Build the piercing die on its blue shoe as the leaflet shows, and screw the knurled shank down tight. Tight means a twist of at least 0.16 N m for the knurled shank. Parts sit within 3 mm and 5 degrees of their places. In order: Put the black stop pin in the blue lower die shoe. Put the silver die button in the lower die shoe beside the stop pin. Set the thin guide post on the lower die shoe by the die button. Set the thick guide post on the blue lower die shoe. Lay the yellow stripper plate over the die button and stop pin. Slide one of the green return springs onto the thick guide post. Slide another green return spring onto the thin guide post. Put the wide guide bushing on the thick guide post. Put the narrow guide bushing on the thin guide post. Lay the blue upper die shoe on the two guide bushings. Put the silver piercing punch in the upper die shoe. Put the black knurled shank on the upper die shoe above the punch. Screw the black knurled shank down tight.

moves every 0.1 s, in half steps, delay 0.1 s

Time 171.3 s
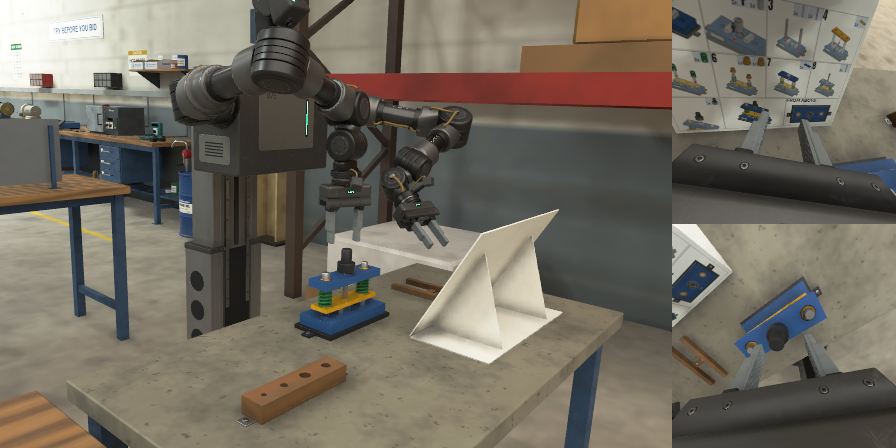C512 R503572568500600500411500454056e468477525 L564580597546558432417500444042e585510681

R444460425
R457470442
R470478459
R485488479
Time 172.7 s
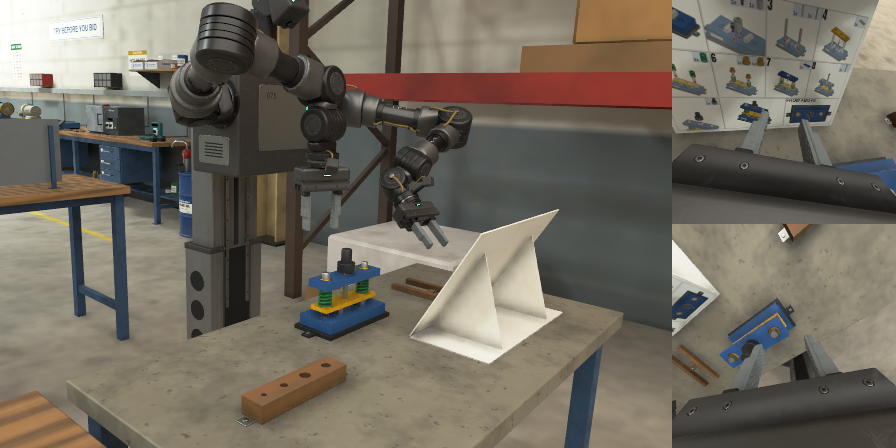C512 R491562551500600500411500454056e447471515 L563580597546558432417500444042e585510681

done
